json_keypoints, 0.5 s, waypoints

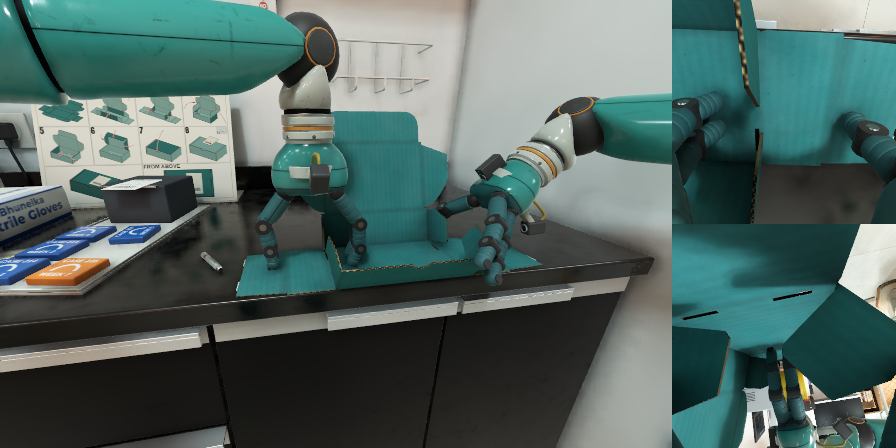R 528 -164 28, -10 75 -65, -99 -3 12, 126, tips 0 -101 126, 12 99 133, -12 100 131. L 527 6 18, 0 -1 -100, -11 99 -1, 88, tips 0 53 146, 12 -52 147, -12 -52 146. Base. Head -3 20. Camera 199 -6 182, 94 -5 -34, -6 -100 0
{"right": {"points": [540.0, -254.5, 105.7, 600.3, -162.2, 18.5, 455.4, -166.1, 36.6], "thumb": [0.0, -101.4, 125.9], "index": [11.5, 98.7, 132.6], "middle": [-11.5, 100.1, 130.7]}, "left": {"points": [527.3, 6.8, 137.8, 521.2, 59.5, 17.4, 532.9, -47.8, 18.2], "thumb": [0.0, 53.0, 145.7], "index": [11.5, -51.8, 146.7], "middle": [-11.5, -52.3, 146.5]}, "base": [0.0, 0.0, 0.000], "head": [-0.058, 0.351]}

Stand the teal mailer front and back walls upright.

{"right": {"points": [541.5, -262.0, 95.8, 603.2, -164.5, 15.7, 457.9, -178.6, 19.7], "thumb": [0.0, -99.1, 128.1], "index": [11.5, 96.7, 132.8], "middle": [-11.5, 99.2, 131.6]}, "left": {"points": [527.2, 7.4, 128.5, 520.4, 59.6, 8.2, 531.9, -46.6, 8.9], "thumb": [0.0, 51.5, 146.2], "index": [11.5, -53.3, 147.4], "middle": [-11.5, -51.2, 146.5]}, "base": [0.0, 0.1, 0.000]}
